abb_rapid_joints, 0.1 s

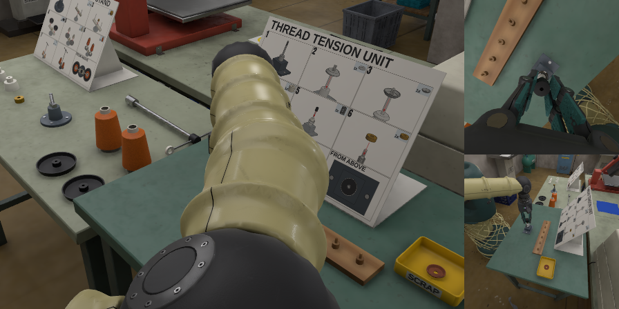R joints 137 44 53 108 -60 -80 -61, 687 -213 107, 0 1 -100, -93 -35 -1, 24. Torso joints 430. Camera 251 -683 620, 56 63 -54, 75 -67 0
MoveAbsJ [136.9,43.7,52.8,107.6,-59.6,-79.8,-60.5], vmax, fine, tool0;
g_MoveTo 24.2;
Set_torso [430.3];

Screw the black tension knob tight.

MoveAbsJ [139.7,42.1,48.6,107.5,-57.1,-77.3,-36.2], vmax, fine, tool0;
g_MoveTo 13.5;
